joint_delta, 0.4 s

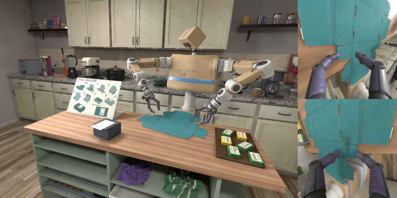R joints 88 51 -114 112 -34 5 -116, 362 -165 53, 7 58 -81, -9 -80 -59, 40, tips 0 -29 146, 0 28 147. L joints 96 47 -125 111 -27 7 -114, 365 163 53, 6 -59 -81, 8 -81 59, 41, tips 0 29 146, 0 -28 147. Torso joints 551. Base. Camera 1411 365 468, -84 -48 -27, -50 86 3

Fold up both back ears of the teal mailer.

R475473473474542485486501t500500500i500499500 L444489522469507487472499t500500500i500500500 B500500500
